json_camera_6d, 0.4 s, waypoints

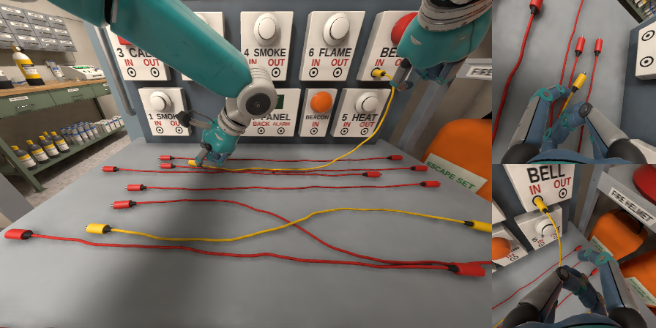R 314 -158 297, 55 20 81, 34 83 -44, 0, tips 0 24 80, 17 0 124, 0 -5 96, -17 0 123. L -106 -15 422, -57 52 64, -71 -71 -6, 0, tips 0 -24 80, 16 0 124, 0 5 96, -17 0 123. Base. Head 0 32. Camera 244, 0 -85 -53
{"right": {"position": [0.314, -0.158, 0.297], "rotation": [0.761, -0.522, -0.386, 0.345, 0.828, -0.442], "gripper": 0.000, "thumb": [0.000, 0.024, 0.080], "index": [0.017, 0.000, 0.124], "middle": [0.000, -0.005, 0.096], "ring": [-0.017, 0.000, 0.123]}, "left": {"position": [-0.106, -0.015, 0.422], "rotation": [-0.421, 0.486, -0.766, -0.706, -0.705, -0.059], "gripper": 0.000, "thumb": [0.000, -0.024, 0.080], "index": [0.016, 0.000, 0.124], "middle": [0.000, 0.005, 0.096], "ring": [-0.017, 0.000, 0.123]}, "base": [0.000, 0.000, 0.000], "head": [0.000, 0.556]}

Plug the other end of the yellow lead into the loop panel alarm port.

{"right": {"position": [0.314, -0.158, 0.297], "rotation": [0.761, -0.522, -0.385, 0.345, 0.828, -0.442], "gripper": 0.000, "thumb": [0.000, 0.023, 0.084], "index": [0.017, 0.000, 0.123], "middle": [0.000, -0.011, 0.087], "ring": [-0.017, 0.000, 0.123]}, "left": {"position": [-0.123, 0.002, 0.443], "rotation": [-0.383, 0.496, -0.779, -0.719, -0.690, -0.086], "gripper": 0.000, "thumb": [0.000, -0.024, 0.084], "index": [0.016, 0.000, 0.124], "middle": [0.000, 0.012, 0.086], "ring": [-0.017, 0.000, 0.123]}, "base": [0.000, 0.000, 0.001], "head": [0.000, 0.555]}
